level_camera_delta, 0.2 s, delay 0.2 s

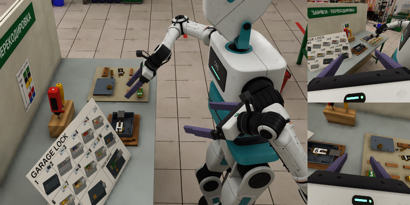R -122 955 1403, -62 78 1, 2 0 100, 91. L 155 724 903, -64 41 65, 67 -13 73, 128. Base. Camera 1043, 0 59 81, 100 0 0

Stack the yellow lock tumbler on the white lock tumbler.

R517505596500500500500 L500500500500500500500 B500500500
